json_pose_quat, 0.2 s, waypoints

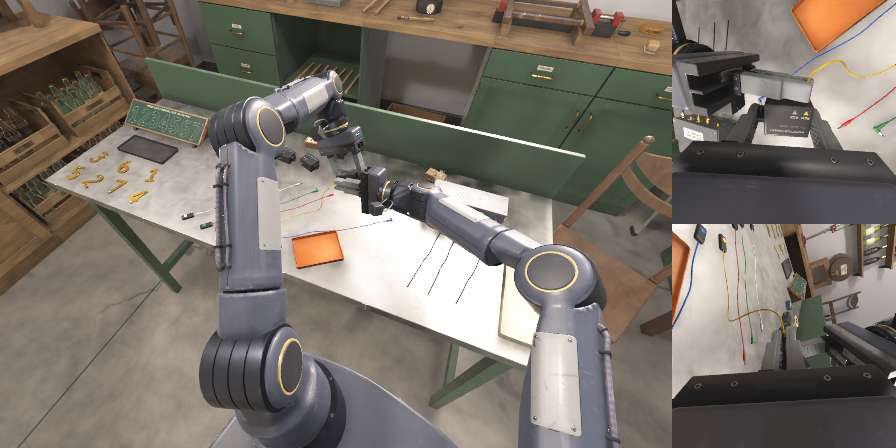R 512 362 126, -9 97 -22, 21 24 95, 5. L 550 352 127, -16 -48 -86, -15 88 -46, 60. Camera 36 45 685, 51 35 -79, 57 -82 0
{"right": {"position": [0.512, 0.362, 0.126], "rotation": [0.102, -0.054, -0.780, -0.615], "gripper": 0.005}, "left": {"position": [0.550, 0.352, 0.127], "rotation": [0.096, 0.051, -0.964, 0.243], "gripper": 0.060}}

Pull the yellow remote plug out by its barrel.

{"right": {"position": [0.506, 0.362, 0.128], "rotation": [0.102, -0.054, -0.779, -0.616], "gripper": 0.000}, "left": {"position": [0.554, 0.353, 0.126], "rotation": [0.095, 0.051, -0.964, 0.243], "gripper": 0.050}}
